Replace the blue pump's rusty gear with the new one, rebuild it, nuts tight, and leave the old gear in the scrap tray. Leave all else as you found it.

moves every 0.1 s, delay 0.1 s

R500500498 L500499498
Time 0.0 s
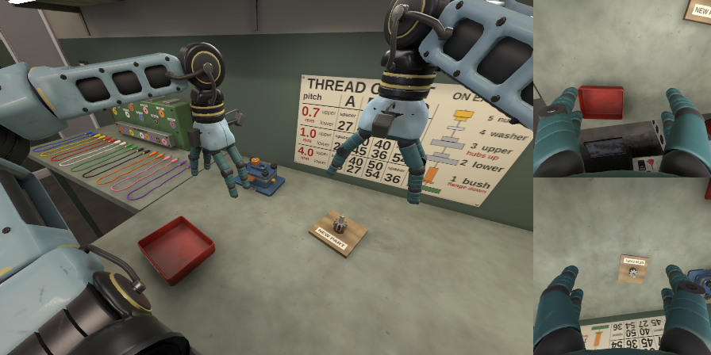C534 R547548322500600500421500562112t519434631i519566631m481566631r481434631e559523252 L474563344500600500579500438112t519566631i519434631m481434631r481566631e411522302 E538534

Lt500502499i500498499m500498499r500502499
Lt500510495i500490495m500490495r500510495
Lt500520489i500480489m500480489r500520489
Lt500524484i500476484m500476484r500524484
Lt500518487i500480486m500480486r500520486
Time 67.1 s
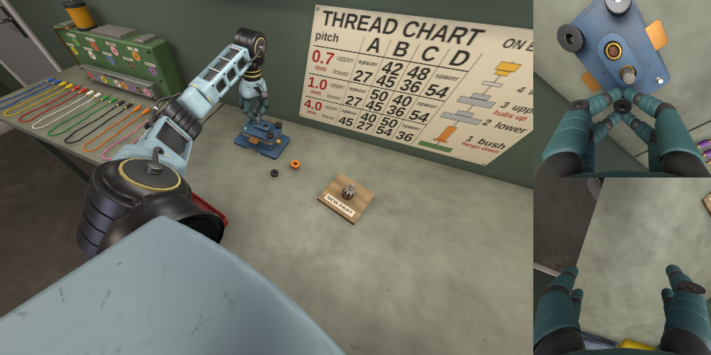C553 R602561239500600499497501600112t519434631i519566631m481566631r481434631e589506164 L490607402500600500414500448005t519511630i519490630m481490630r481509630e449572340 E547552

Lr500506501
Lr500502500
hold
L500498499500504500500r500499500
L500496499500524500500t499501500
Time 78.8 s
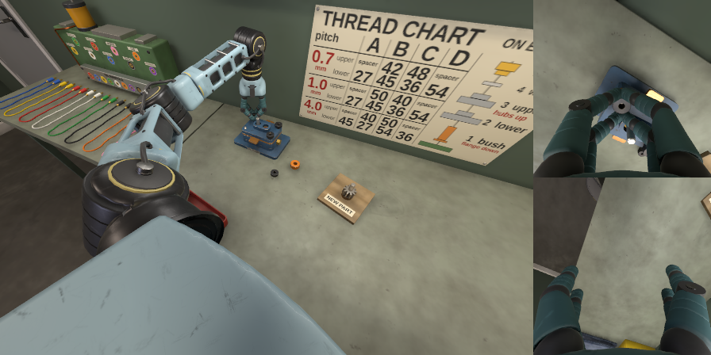C553 R602561239499600499497501600112t519434631i519566631m481566631r481434631e589506164 L490607402500600500599500514000t519505631i519494631m481494630r481505630e445564341 E547552

L500499498500419500500
L500499498500419500500
L500499498500419500500
L500499498500419500500
L500499498500419500500
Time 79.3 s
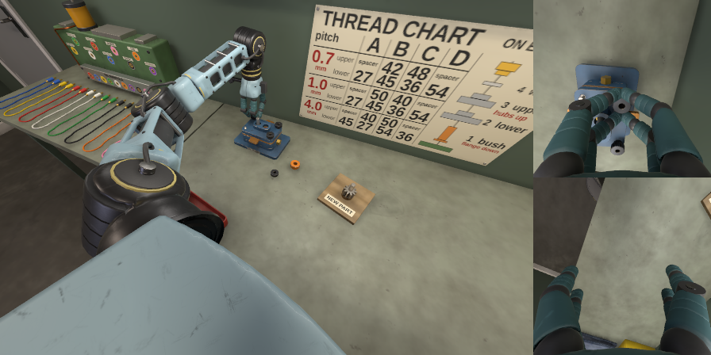C553 R602561239499600499497501600112t519434631i519566631m481566631r481434631e589506164 L490606402500600500522500597000t519505631i519494631m481494630r481505630e445565341 E547552

L500499498499419500500e507508500
L500499498499418500500
L500499498500418500500
L500499498500419500500
L500499498500419500500
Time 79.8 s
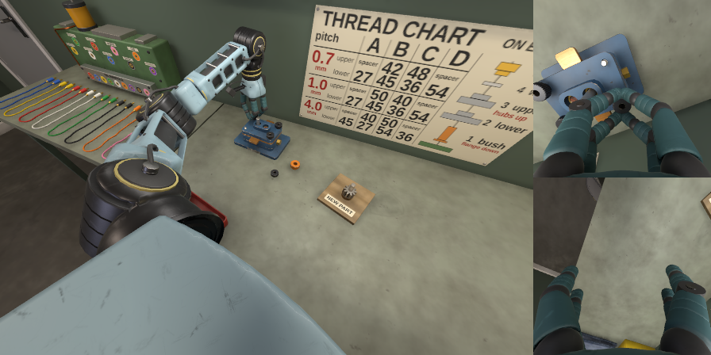C553 R602561239499600499497501600112t519434631i519566631m481566631r481434631e589506164 L490607402500600500431500572000t519505631i519494631m481494630r481505630e447568341 E547552

L500499499500419500500m500514493r500486493
L501499498500419500500t500494497i500510495m500509495r500491495
L500499499500423500500t500502499i500501498m500500499r500500499
L500499498500443500500t500508500i500494500m500494500r500507500
L500499498500467500500i500493501m500493501r500507501
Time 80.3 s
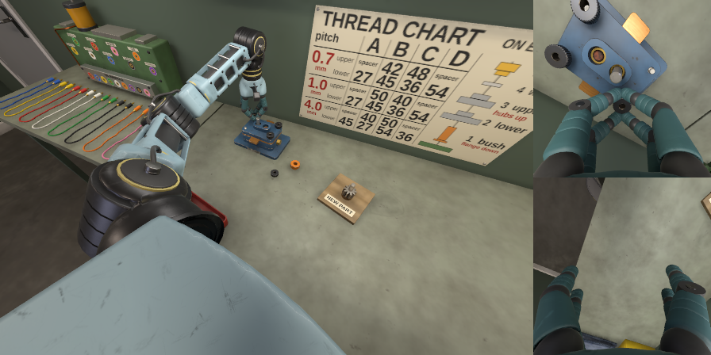C553 R602561239499600499497501600112t519434631i519566631m481566631r481434631e589506164 L490607402500600500407500463000t519507630i519493630m481493630r481506630e448570340 E547552

Lt500505501i500494501m500495501r500507501
hold
Lr500502500
hold
L500499499500504500500
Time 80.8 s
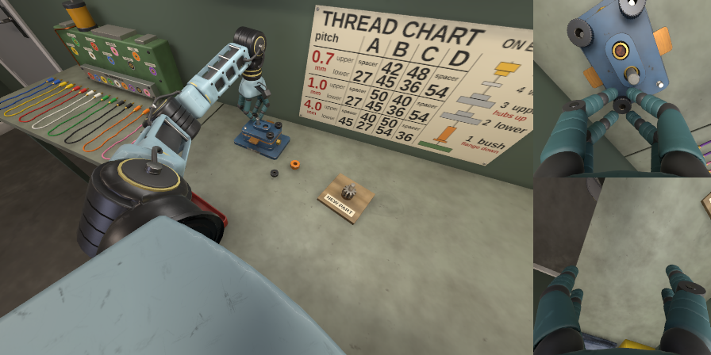C553 R602561239499600499497501600112t519434631i519566631m481566631r481434631e589506164 L490606402500600500416500445010t519513631i519487631m481487631r481514631e448570340 E547552

L500497499500524500500
L500495499500548500500
L499494499500567500500
L499496499500576500500
L499497499500580500500
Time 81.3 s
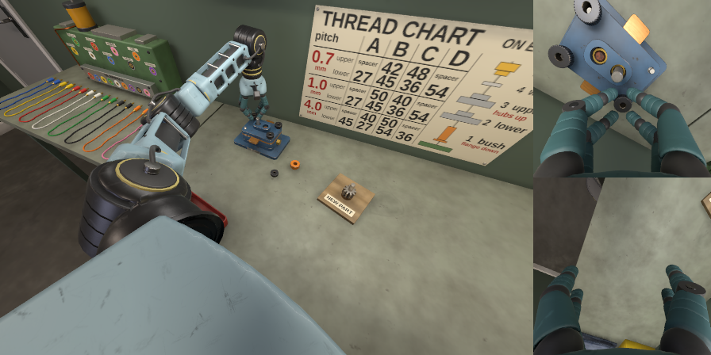C553 R602561239499600499497501600112t519434631i519566631m481566631r481434631e589506164 L490605402500600500400500502010t519513631i519487631m481487631r481514631e447568341 E547552

L499499499500581500500
L499499497500582500500
L499498496501581500500i500503500
R499499497 L499498497500581500500i500501500
L500499499500581500500
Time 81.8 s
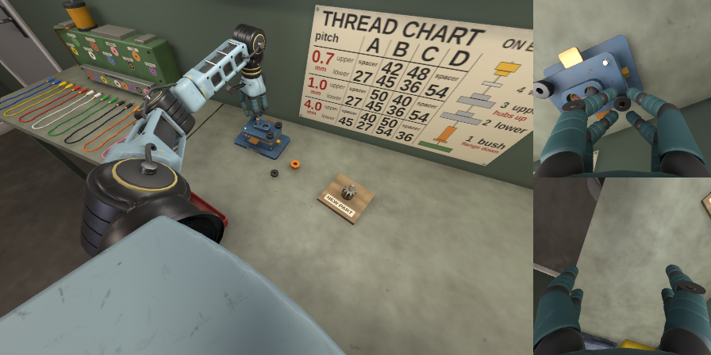C553 R602561239499600499497501600112t519434631i519566631m481566631r481434631e589506164 L490605402500600500457500590010t519513631i519487631m481487631r481514631e446566341 E547552

L501500499500581500500e501499501
L500500499500581500500
L500499499500581500500
L499499499500581500500
L499499499500581500500
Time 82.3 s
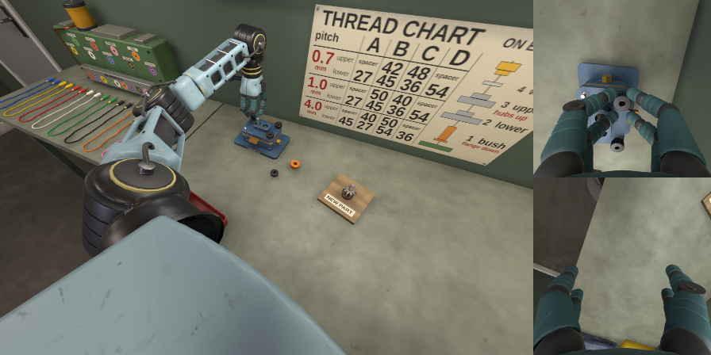C553 R602561239499600499497501600112t519434631i519566631m481566631r481434631e589506164 L490605402500600500561500579010t519513631i519487631m481487631r481514631e446565341 E547552

L500499498500582500500
L500499499501582499500
L500499499500582499500
L499499498500581499500
L499499498500581500500
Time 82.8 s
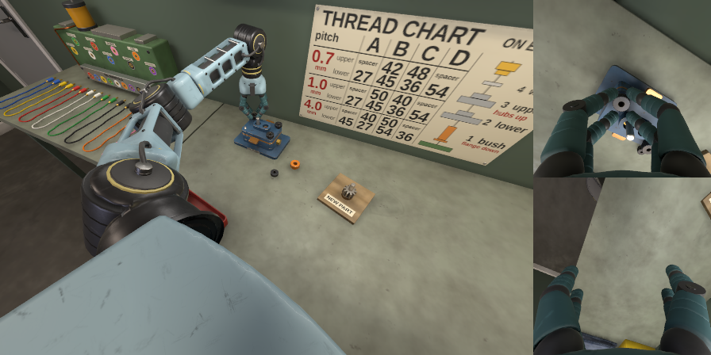C553 R602561239499600499497501600112t519434631i519566631m481566631r481434631e589506164 L490605402500600500598500481010t519513631i519487631m481487631r481515631e445563341 E547552

L499499498500581500500r500498500
L497500495500582501500
L498499495501582500500
L500501498500582500500t500494500i500505500m500505500r500494500
L501503500500581500500
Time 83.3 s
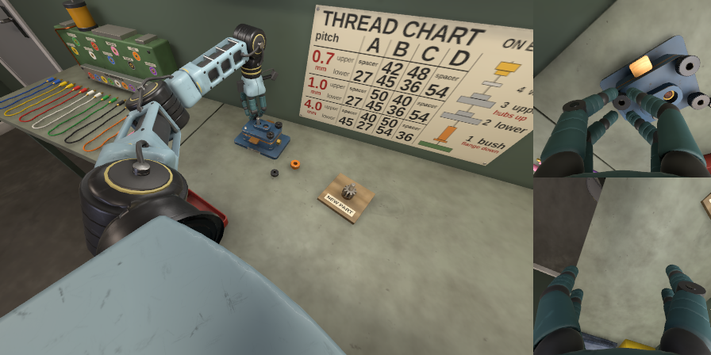C553 R602560239499600499497501600112t519434631i519566631m481566631r481434631e589506164 L490605402500600500538500408010t519513631i519487631m481487631r481513631e444562342 E547552

L501504500500577500500t500494500i500505500m500505500r500495500
L500502499500557500500t500495500i500506500m500505500r500495500
Lt500497498i500504498m500504498r500496498
L500500498500514500500t500493496i500511495m500510495r500489495
L500500499t500490495i500516492m500515493r500484492
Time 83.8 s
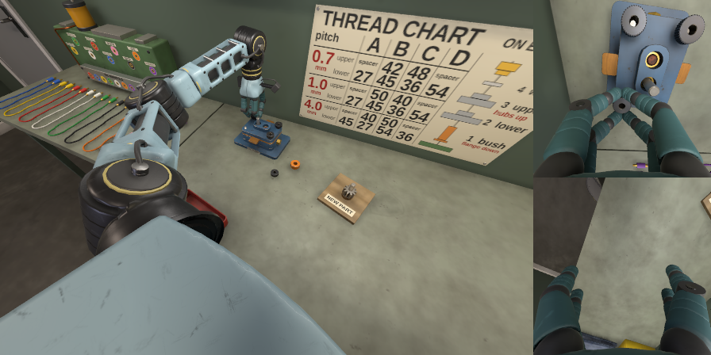C553 R602561239499600499497501600112t519434631i519566631m481566631r481434631e589506164 L490606402500600500458500409000t519505630i519493631m481494630r481507631e444561341 E547552

Lt500492497i500513494m500511495r500488495
hold
hold
L500499498500475500500
L500499498500451500500
L500499498500431500500
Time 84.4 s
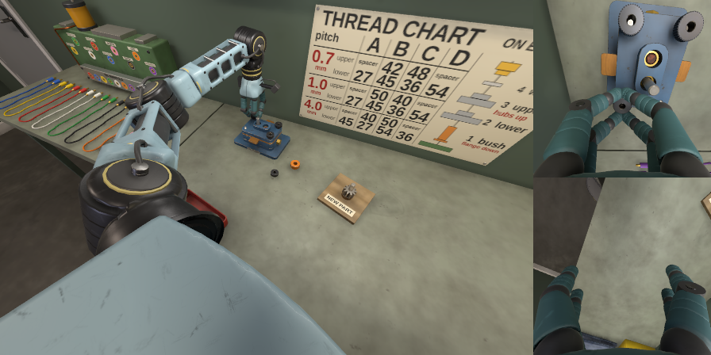C553 R602561239499600499497501600112t519434631i519566631m481566631r481434631e589506164 L490606402500600500467500405000t519505631i519494631m481494630r481506631e444561341 E547552

L500499498500423500500t499491496i500514494m500512494r500487494
L501499498500420500500t499490496i500515493m500514494r500486493
L500499499500419500500t500489495i500517492m500516492r500484492
L500499499500418500500
L500499499500418500500
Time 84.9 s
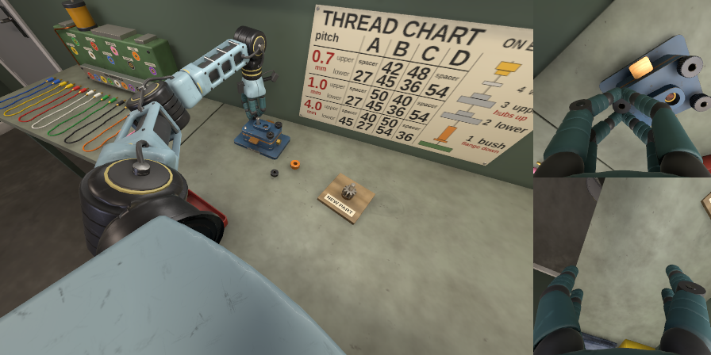C553 R602561239499600499497501600112t519434631i519566631m481566631r481434631e589506164 L490606402500600500565500424000t519504631i519494631m481494631r481505631e445562341 E547552

L500499498501418500500
L500499498500419500500
L500499499500419500500
L500499499500419500500e505507500
L500499498500419500500
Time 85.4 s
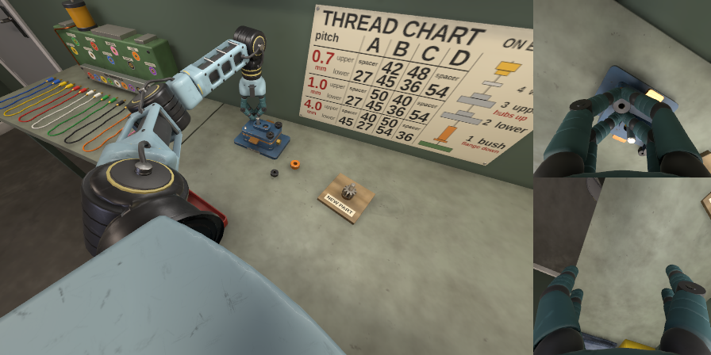C553 R602561239499600499497501600112t519434631i519566631m481566631r481434631e589506164 L490606402500600500599500513000t519504631i519494631m481494631r481505631e444563341 E547552

L500499498500418500500
L500499498500418500500
L500499498500419500500
L500499498500419500500
L500499498500419500500
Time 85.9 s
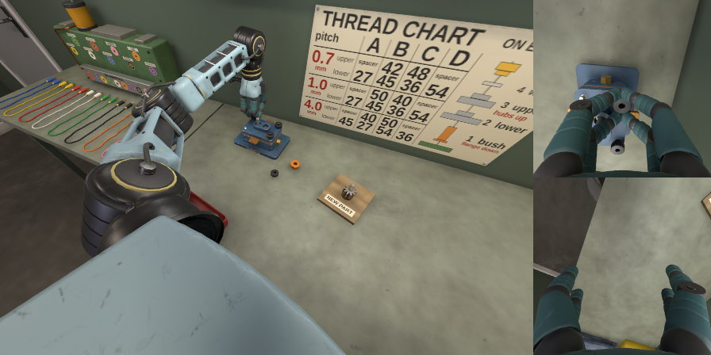C553 R602561239499600499497501600112t519434631i519566631m481566631r481434631e589506164 L490606402500600500522500597000t519505631i519494631m481494631r481505631e445566341 E547552

L500499498500418500500
L500499499500418500500
L500499498499419500500
L500499498499419500500
L500499498500419500500
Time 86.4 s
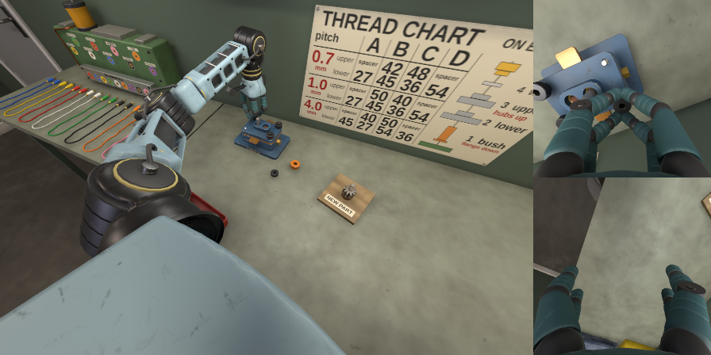C553 R602561239499600499497501600112t519434631i519566631m481566631r481434631e589506164 L490606402500600500423500564000t519505631i519494631m481494631r481505631e447567341 E547552

L500498498500419500500m500515492r500485492e506508499
L500498498500419500500t499494497i500511494m500510495r500490495
L500499498500422500500t499502499i500501498m500500499r500500499
L500499498500443500500t500508500i500494500m500494500r500507500
L500499498500467500500t500507500i500493500m500493500r500507500
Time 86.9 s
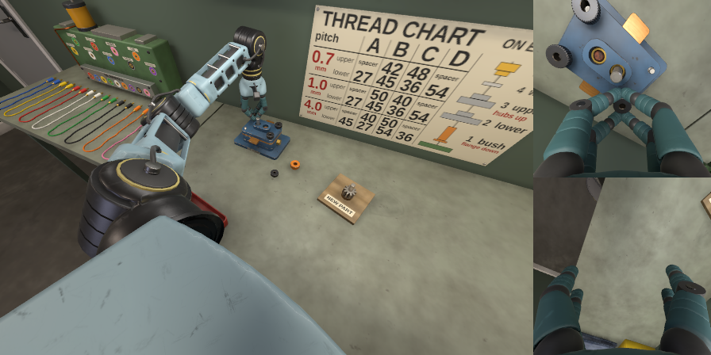C553 R602561239499600499497501600112t519434631i519566631m481566631r481434631e589506164 L490606402500600500404500472000t519506631i519494631m481493631r481506631e448570340 E547552

L500499498500486500500t500506501r500507501
Lt500502500r500506500
Lr500502500
hold
L500498499500504500500r500499500
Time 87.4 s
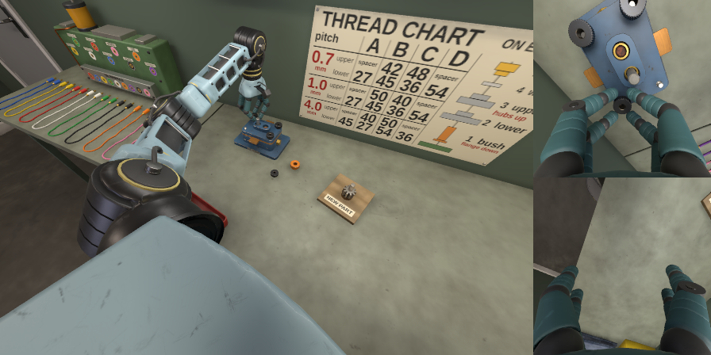C553 R602561239499600499497501600112t519434631i519566631m481566631r481434631e589506164 L490606402500600500417500445010t519513631i519487631m481487631r481514631e449570341 E547552

L500496499500525500500
L499494499501548500500
L499495499501567500500
L499496499500576500500
L500498499500580500500
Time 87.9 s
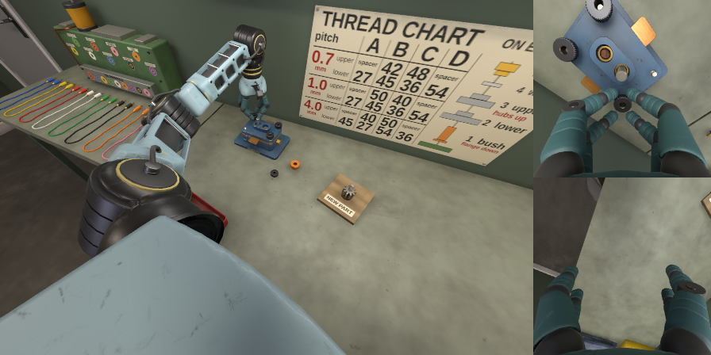C553 R602561239499600499497501600112t519434631i519566631m481566631r481434631e589506164 L490605402500600500400500491010t519513631i519487631m481487631r481513631e447568341 E547552

L500499498500581500500
L500499498500581500500
L499499498500581500500
L499499499500581500500
L500499499500581500500
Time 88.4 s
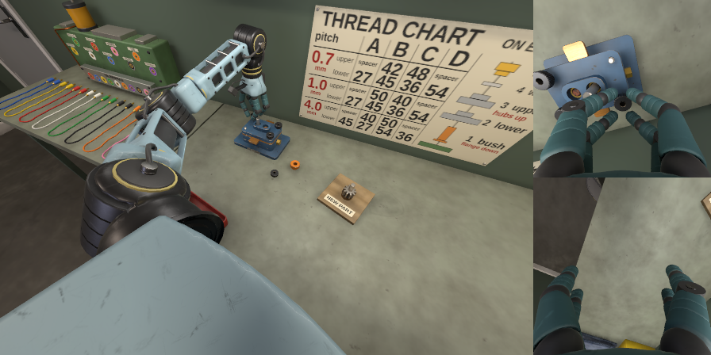C553 R602561239499600499497501600112t519434631i519566631m481566631r481434631e589506164 L490605402500600500438500578010t519513631i519487631m481487631r481513631e446566341 E547552

L500499499500582500500
L500499499500582500500
L499499499500581500500
L499499498500581500500
L500499498500581499500
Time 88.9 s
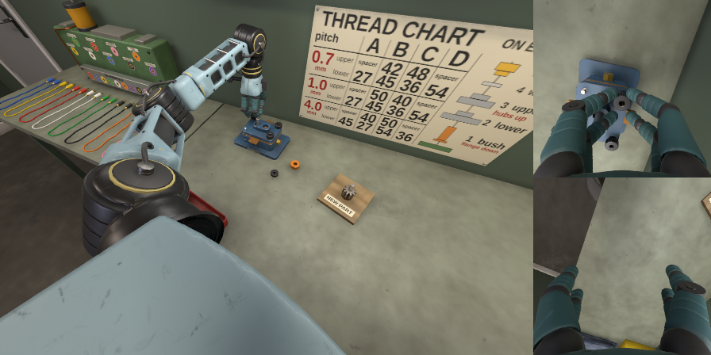C553 R602561239499600499497501600112t519434631i519566631m481566631r481434631e589506164 L490605402500600500552500586010t519513631i519487631m481487631r481513631e445564341 E547552

L500499498500581499500
L500499499500581499500
L499499499501581500500
L499499499501582500500
L500499499501582500500
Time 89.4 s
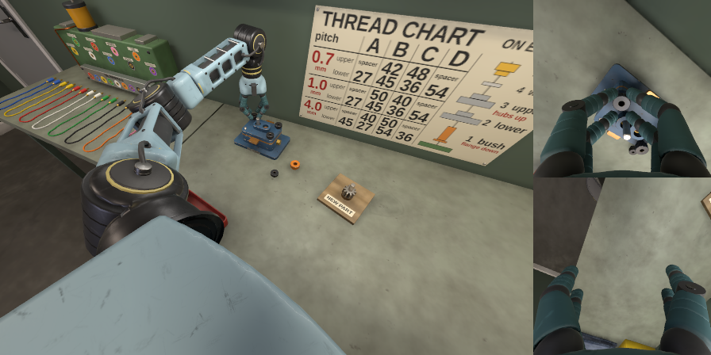C553 R602561239499600499497501600112t519434631i519566631m481566631r481434631e589506164 L490605402500600500600500493010t519513631i519487631m481487631r481513631e444563341 E547552

L500499499500581500500
L500499499500581500500
L500500499500581500500
L500501498500581500500t500496500i500505500m500504500r500496500
L500502498500581500500
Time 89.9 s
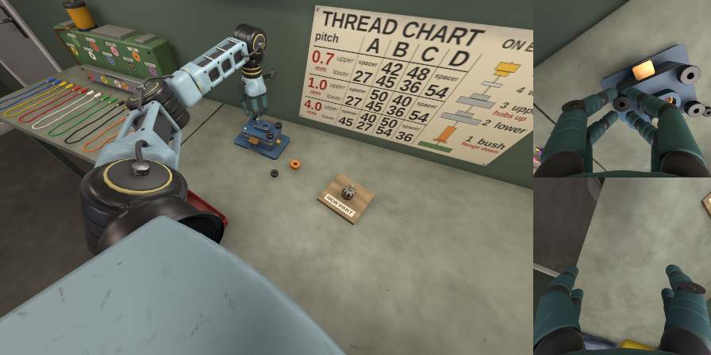C553 R602561239499600499497501600112t519434631i519566631m481566631r481434631e589506164 L490605402500600500548500412010t519513631i519487631m481487631r481513631e444562341 E547552

L500503498500577500500t500496500m500504500r500496500
L499502499500557500500t500496500i500505500m500504500r500496500
L499501499500533500500t500496500i500505500m500504500r500496500
L500500499t500496500m500499500r500495500
L500499499500505500500t500497499i500505498m500504499r500495498
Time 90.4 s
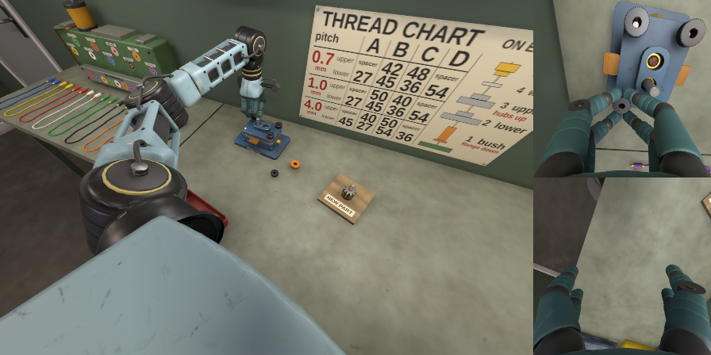C553 R602561239499600499497501600112t519434631i519566631m481566631r481434631e589506164 L490606402500600500459500409000t519507631i519493632m481492631r481508631e444561341 E547552

Lt500493497i500511495m500510496r500490496
Lt500492496i500513494m500513495r500488494
Li500513494
L500499498500496500500i500512494
L500499498500475500500
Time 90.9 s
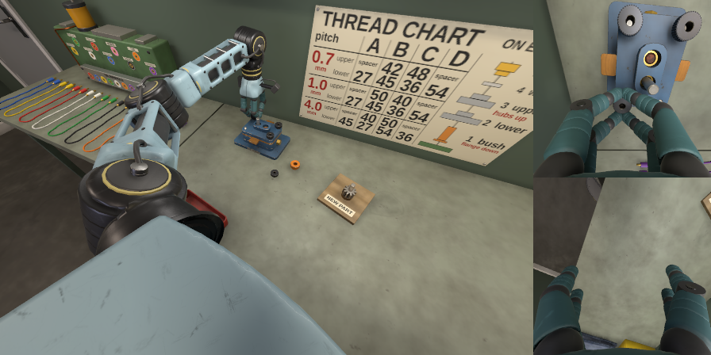C553 R602561239499600499497501600112t519434631i519566631m481566631r481434631e589506164 L490606402500600500457500410000t519506631i519494631m481494631r481506631e444561341 E547552

L500499498500451500500
L500499498500432500500
L500499498500423500500i500513494e503506500
L500499498500420500500t500491496i500514493m500513494r500487494
L501499498500419500500t500490495i500516492m500515493r500486493
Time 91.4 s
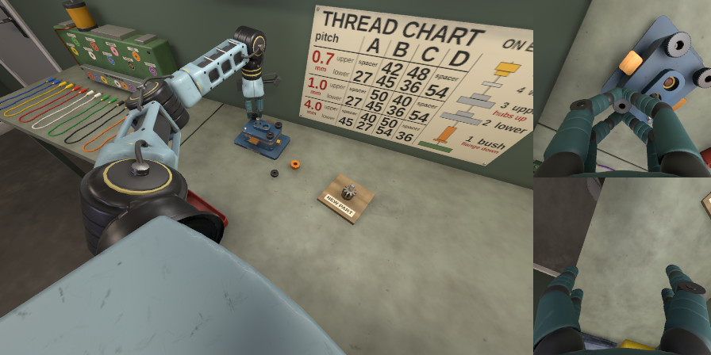C553 R602561239499600499497501600112t519434631i519566631m481566631r481434631e589506164 L490606402500600500527500404000t519506631i519494631m481494631r481506631e444562341 E547552

L501499498500419500500i500516491m500515492r500485492
L500499498500419500500
L500499499500419500500
L500499499500419500500
L500499498500419500500
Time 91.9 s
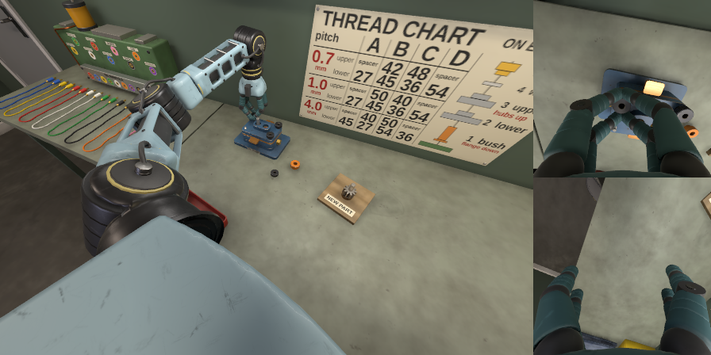C553 R602561239499600499497501600112t519434631i519566631m481566631r481434631e589506164 L490606402500600500598499480000t519505631i519495631m481495630r481504630e445563341 E547552

L500499498500418501500
L500499498500418501500
L500499498500418501500
L500498498500419500500i500514493
L500499498500419500500
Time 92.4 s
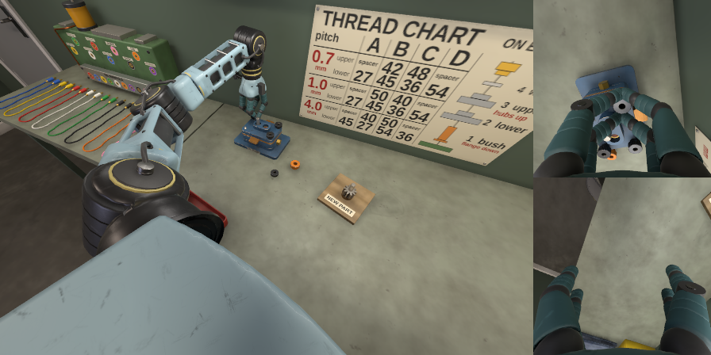C553 R602561239499600499497501600112t519434631i519566631m481566631r481434631e589506164 L490606402500600500553500585000t519504630i519497630m481496630r481503629e445564341 E547552

L500499498500419500500
L500499498500419500500
L500499498500419500500e506509500
L500499499500418500500
L500499499500418500500
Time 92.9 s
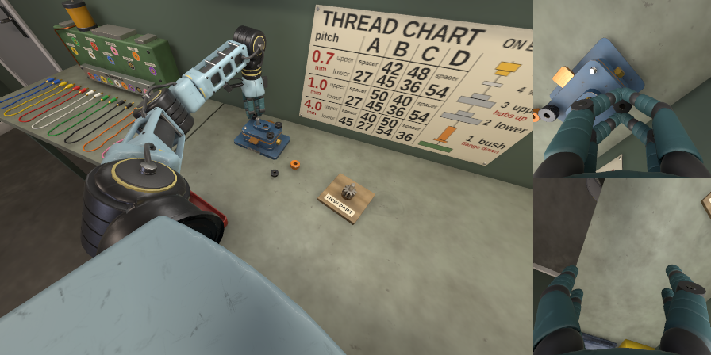C553 R602561239499600499497501600112t519434631i519566631m481566631r481434631e589506164 L490606402500600500448500586000t519504630i519497630m481496630r481503629e446567341 E547552

L500499498500418500500
L500499498500419500500
L500499498500419500500r500488494
L500499498500419500500t499495497i500508495m500508496r500493496
L500499498500423500500t499503500i500498499m500498500r500503500
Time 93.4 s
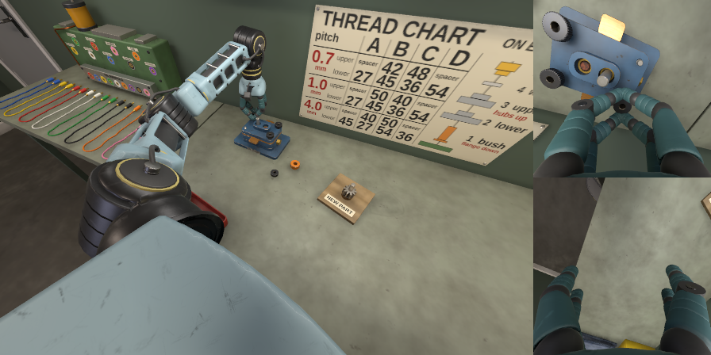C553 R602561239499600499497501600112t519434631i519566631m481566631r481434631e589506164 L490606402500600500400500503000t519504630i519497630m481496629r481503629e447569341 E547552

L500499498500443500500t499508501i500491501m500492502r500509502
L500499498500467500500t500509502i500490502m500490502r500511502
L500499498500486500500t500508502i500490502m500490502r500511502
Lt500503501
L500499499i500498500m500499500r500502500
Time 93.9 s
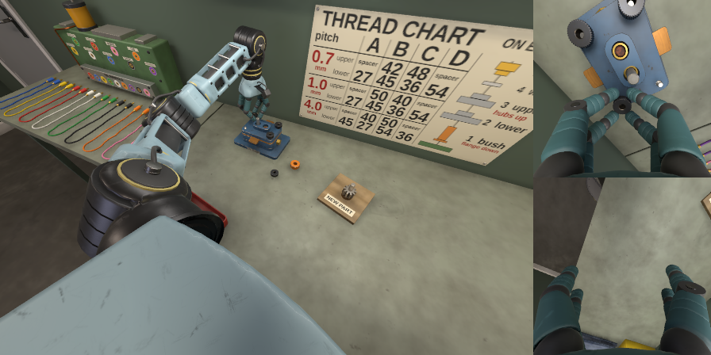C553 R602561239499600499497501600112t519434631i519566631m481566631r481434631e589506164 L490606402500600500416500445011t519514632i519487631m481486631r481514631e448570341 E547552

Lr500499500
L500499499500504500500i500501500
L500497499500523500500
L500495499500546500500
L499494499500564500500
L499496499500572500500
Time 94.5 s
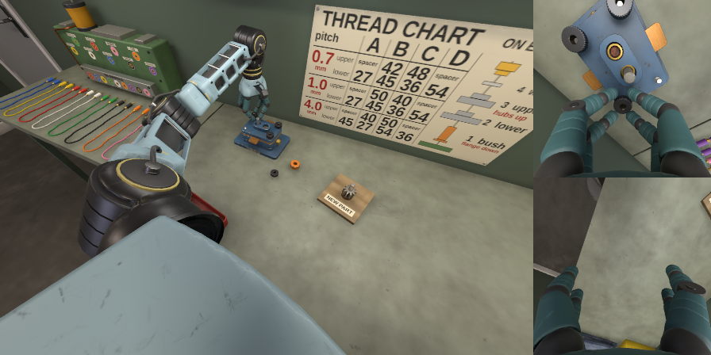C553 R602561239499600499497501600112t519434631i519566631m481566631r481434631e589506164 L491605402500600500405500470011t519514632i519487631m481486631r481513631e448569341 E547552

L499498498500575500500
L500499499500576500500
L500499498500577500500
L499499498500577500500
L499498498500577499500
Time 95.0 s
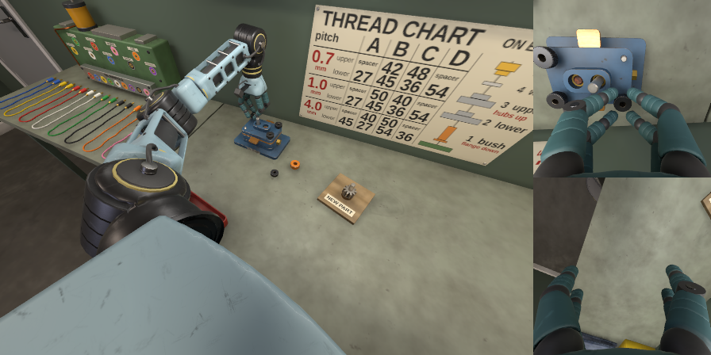C553 R602561239499600499497501600112t519434631i519566631m481566631r481434631e589506164 L490605402500600500425500566011t519514632i519487631m481486631r481513631e446566341 E547552

L500499499500577500500
L500499499500577500500
L500499499501577500500
L499499499500577500500
L499499498500577500500
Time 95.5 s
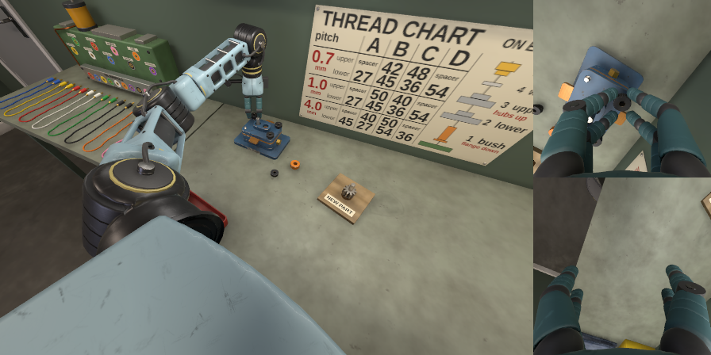C553 R602561239499600499497501600112t519434631i519566631m481566631r481434631e589506164 L490605402500600500509500600011t519514632i519487631m481486631r481513631e446565341 E547552

L500499499500577500500
L500499499500577500500
L500499499500577499500
L500499498500577499500
L500500498500577499500
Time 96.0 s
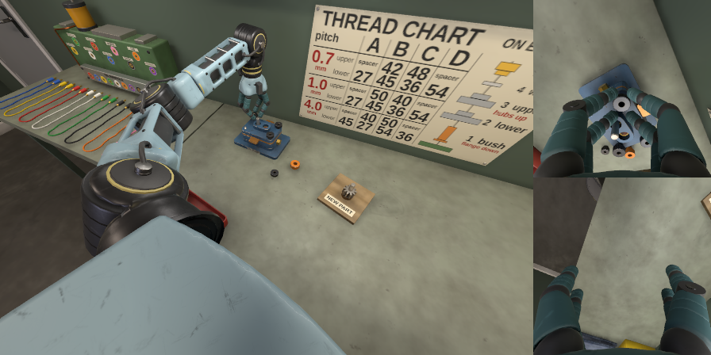C553 R602561239499600499497501600112t519434631i519566631m481566631r481434631e589506164 L490605402500600500594500533011t519514632i519487631m481487631r481513631e445563341 E547552

L499501499501577500500t500493500i500506500m500505500r500495500
L499502499501577500500
L499503498500574500500t500493499i500506500m500505500r500493499
L498504495500555500500t500495499i500505499m500507499r500491498
L499501498500532500500m500506499r500493499
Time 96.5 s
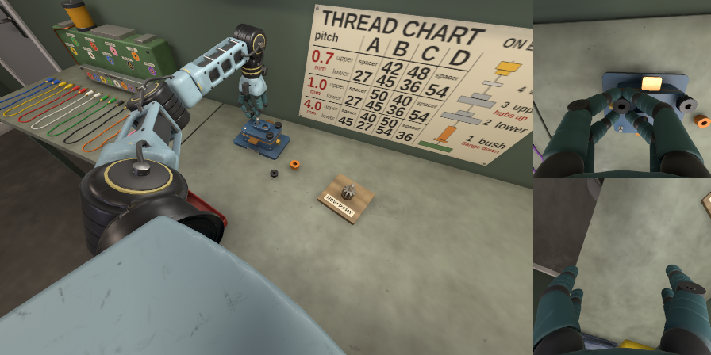C553 R602561239499600499497501600112t519434631i519566631m481566631r481434631e589506164 L490606402500600500577500436000t519507631i519492632m481491631r481510632e444562341 E547552

L500501499t500496498i500507497m500506497r500494497
Lt500492496i500514494m500511495r500489495
Lt500490495i500516492m500513493r500486493
Lt500492497i500513494m500510495r500490495
L500499498500496500500
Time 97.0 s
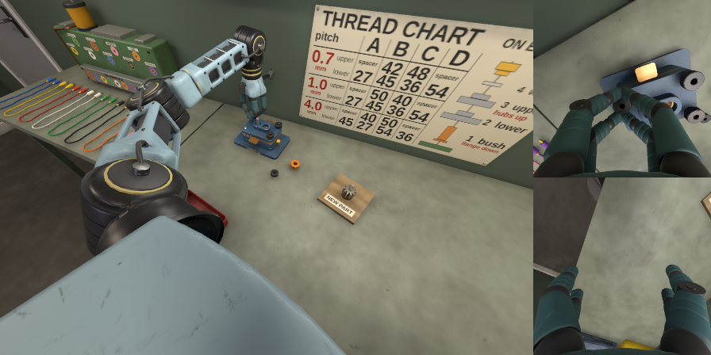C553 R602561239499600499497501600112t519434631i519566631m481566631r481434631e589506164 L490606402500600500564500423000t519505631i519493631m481494630r481506630e444562341 E547552

L500499498500477500500
L500499498500455500500
L500499499500436500500
L500499499500427500500
L500499499500424500500t500492496i500513494m500511495r500490495
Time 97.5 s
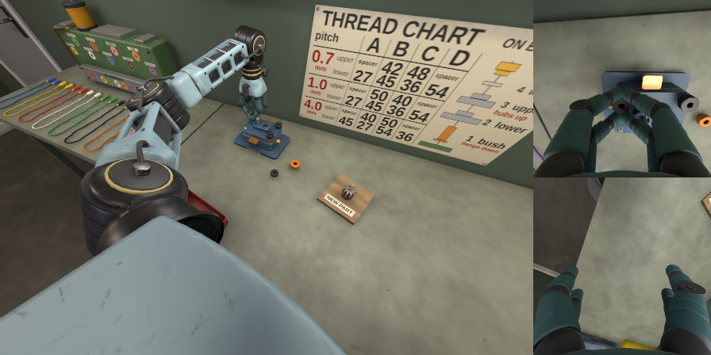C553 R602561239499600499497501600112t519434631i519566631m481566631r481434631e589506164 L490606402500600500595500470000t519505631i519494631m481494631r481505630e444562341 E547552

L500499498500423500500t500491496i500515493m500513494r500488495e504507500
L500499498500423500500t500489495i500516492m500514493r500487494
L500499498500423500500i500517491m500515492r500486493
L500499498500423500500
L500499498500423500500
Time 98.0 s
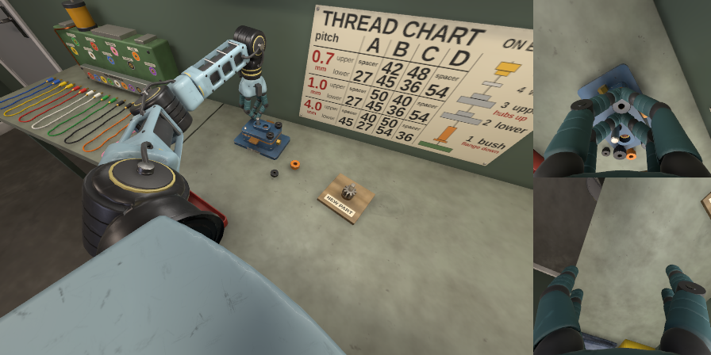C553 R602561239499600499497501600112t519434631i519566631m481566631r481434631e589506164 L490606402501600500574500567000t519504631i519496630m481495630r481503629e445565341 E547552

L500499498500423500500t499491495i500514493m500513494r500490495
L500499498500423501500t499489495i500515492m500515493r500488494
L500499498500423500500
L500499499500423500500
L501499498500423500500t500488494
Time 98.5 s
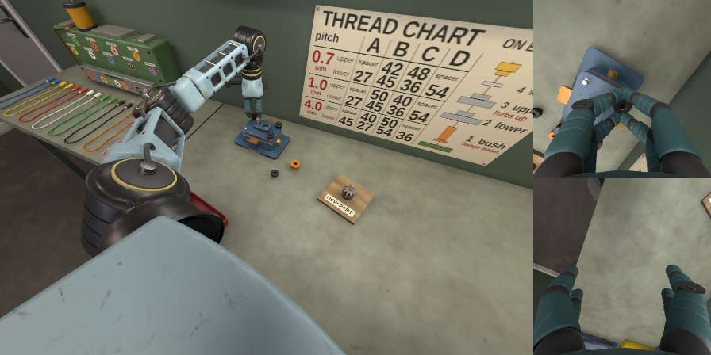C553 R602561239499600499497501600112t519434631i519566631m481566631r481434631e589506164 L490606402500600500490500599000t519505632i519497630m481494631r481502629e446566341 E547552

L500499499500422500500t500488494i500514493
L500499499500422500500t500491496i500510496m500511495r500493497
L500499499500422500500i500509496r500493496
L500499499500423500500t499491495i500510495m500512494r500493496
L499499499500423500500t499490495r500494497
